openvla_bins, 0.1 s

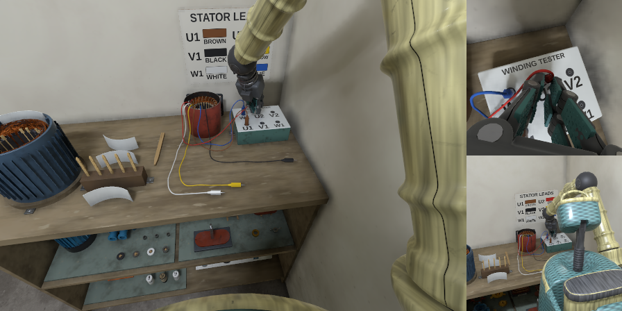R 89 -189 843, 27 39 88, 89 24 -38, 12. Camera 548, 0 -73 -68

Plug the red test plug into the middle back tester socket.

128 130 130 128 128 128 0
